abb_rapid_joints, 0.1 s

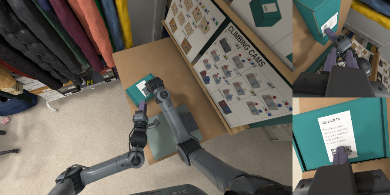R joints 14 -7 -13 81 -4 -79 -9, 559 -71 86, 28 14 -95, 46 -89 0, 0. L joints 12 19 -81 109 65 -33 111, 426 -25 200, 92 -23 -32, 37 20 91, 26. Torso joints 768. Base. Head -9 69. Camera 215 -8 855, 36 -5 -93, -15 -99 0
T_ROB_R: MoveAbsJ [14.2,-7.1,-13.3,81.2,-3.9,-79.1,-9.2], vmax, fine, tool0;
T_ROB_R: g_MoveTo 0.0;
T_ROB_L: MoveAbsJ [11.6,18.6,-80.6,108.8,65.0,-33.0,111.0], vmax, fine, tool0;
T_ROB_L: g_MoveTo 26.3;
Set_torso [767.8];
Set_base [0.0,0.0,0.0];
Set_head [-8.6,68.8];

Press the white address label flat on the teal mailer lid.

T_ROB_R: MoveAbsJ [15.3,-7.1,-13.4,83.1,-3.8,-82.0,-9.0], vmax, fine, tool0;
T_ROB_R: g_MoveTo 12.0;
T_ROB_L: MoveAbsJ [11.7,18.6,-80.5,108.9,65.0,-33.0,111.0], vmax, fine, tool0;
Set_head [-8.6,68.7];
